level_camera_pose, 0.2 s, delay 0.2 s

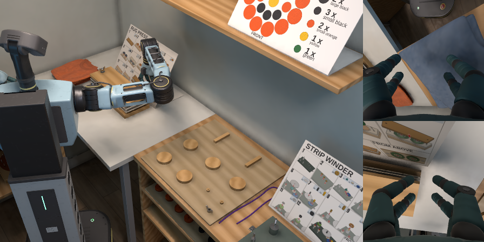R -140 1119 1666, 0 100 1, 77 1 -63, 30, tips 18 -23 131, 19 23 131, -19 23 131, -19 -23 131. L -782 1098 1551, 30 95 8, -94 31 -13, 77, tips 19 47 131, 19 -47 131, -19 -47 131, -19 48 131. Base. Camera 1257, 1 63 78, 100 -1 0
R465780666500600501577501437030t500500500i500500500m500500500r500500500 L304774638530595508406531487077t500500500i500500500m500500500r500500500 B500500500

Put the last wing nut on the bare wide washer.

R498779656500600500564500423029 L304774638530595508406531487078
